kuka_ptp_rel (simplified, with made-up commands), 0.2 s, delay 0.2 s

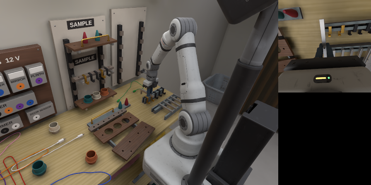R joints 22 30 115 0 35 -27, 497 -180 113, -1 0 -100, 9 -100 0, 11. Torso joints 537. Base. Camera -169 586 793, 59 -59 -55, -67 -74 8

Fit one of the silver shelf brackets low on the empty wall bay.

PTP_REL {A1 -1.89, A2 3.63, A3 -8.67, A4 -0.05, A5 4.95, A6 1.93}
GRIP(0.0)
